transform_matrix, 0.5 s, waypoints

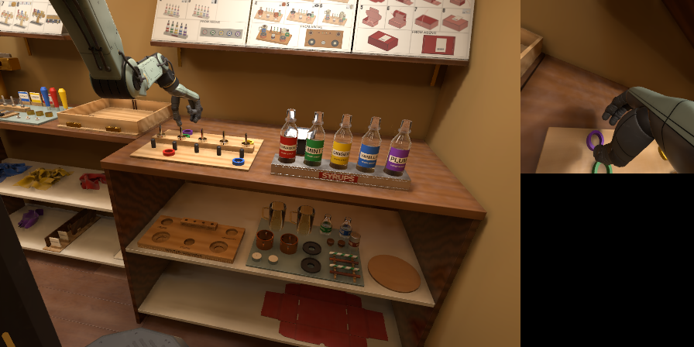R 599 427 70, 3 0 -100, 100 5 3, 52, tips 19 21 149, 31 92 150, 8 92 150, -13 48 79. Base. Camera -76 -617 439, 66 60 -45, 69 -72 4
matrix: -0.049 0.998 0.026 0.599 0.999 0.049 0.003 0.427 0.001 0.026 -1.000 0.070; gripper: 0.052; thumb: 0.019 0.021 0.149; index: 0.031 0.092 0.150; middle: 0.008 0.092 0.150; ring: -0.013 0.048 0.079
base: 0.000 0.000 0.000

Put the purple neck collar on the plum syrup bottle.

matrix: -0.049 0.998 0.027 0.600 0.999 0.049 0.003 0.426 0.002 0.027 -1.000 0.028; gripper: 0.053; thumb: 0.019 0.020 0.149
